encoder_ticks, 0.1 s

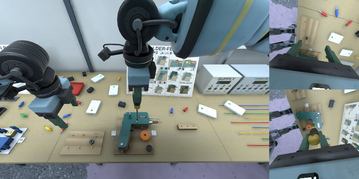R joints 139 16 -91 101 -69 91 -5, 425 -9 250, 0 0 -100, 100 2 0, 31. L joints 127 57 -88 127 -80 95 -19, 397 235 178, 0 0 -100, 100 0 0, 80. Torso joints 392. Base. Head 0 45. Camera 201 0 497, 71 0 -71, 0 -100 0
3632,2225,1018,3199,1260,3087,1986,31,3492,2694,1049,3498,1136,3128,1836,80,392,0,0,2048,2047,2560

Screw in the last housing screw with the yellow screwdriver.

3597,2226,1059,3203,1233,3119,1680,0,3493,2694,1049,3498,1137,3128,1836,80,392,0,0,2048,2047,2559
